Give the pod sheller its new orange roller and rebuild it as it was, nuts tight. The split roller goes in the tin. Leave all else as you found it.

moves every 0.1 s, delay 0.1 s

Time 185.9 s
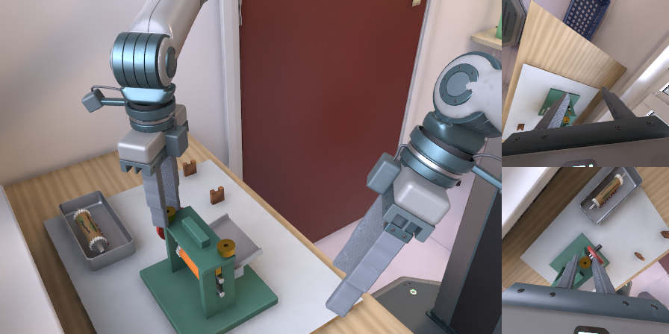C535 R465632400500600500510500599034e487544480 L526616348454588487475474407080e602531290

R502499500500445500500
R502499500500466500500
R503499500500484500500
R502499500499497500486
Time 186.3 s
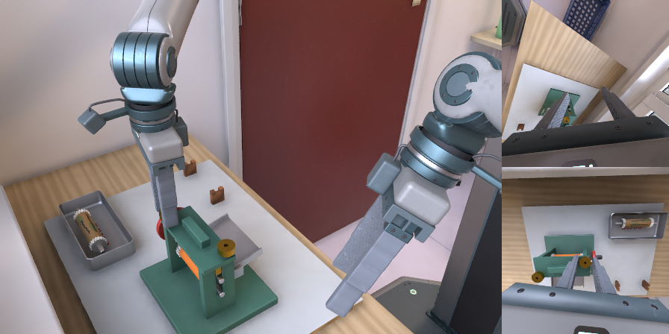C535 R466632400500600500454500589034e486541479 L526616348454588487475474407080e602531290

R501498500499521500500
R501499500500545500500
R501499500500564500500
R501499500500572500500
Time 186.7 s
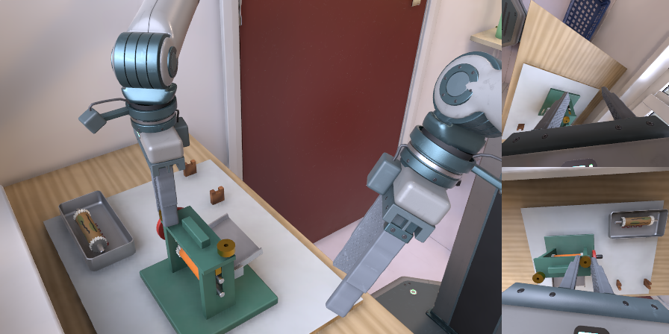C535 R466632400500600500469500595027e487542479 L526616348454588487475474407080e602531290

R501499500500575500500
R501499500500576500500e505511498
R501499500500576500500
R501499500500576500500
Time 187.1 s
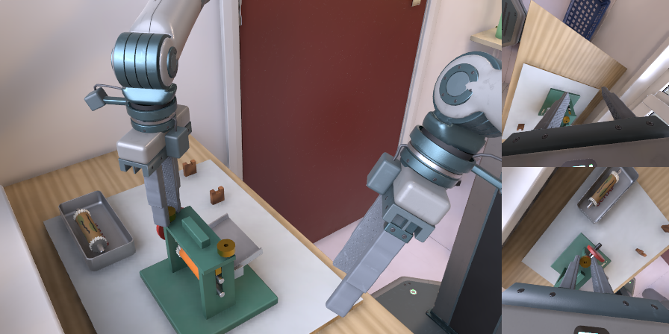C535 R466632400500600500547500588027e488546480 L526616348454588487475474407080e602531290

R501499500500576500500
R501499500500576500500
R501499500500576500500
R501499500500576500500e507512497
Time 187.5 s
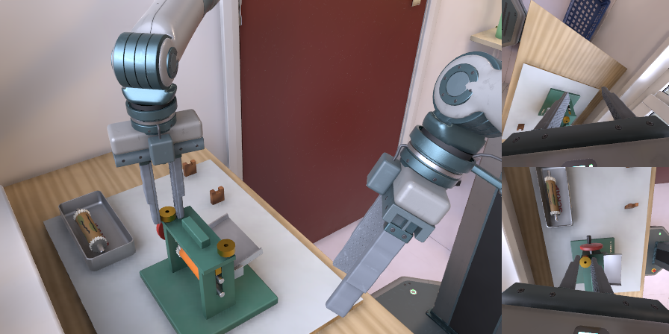C535 R466632400500600500597500525027e490550480 L526616348454588487475474407080e602531290

R501499500500576500500
R501499500500576500500
R501499500500576500500
R501499500500576500500
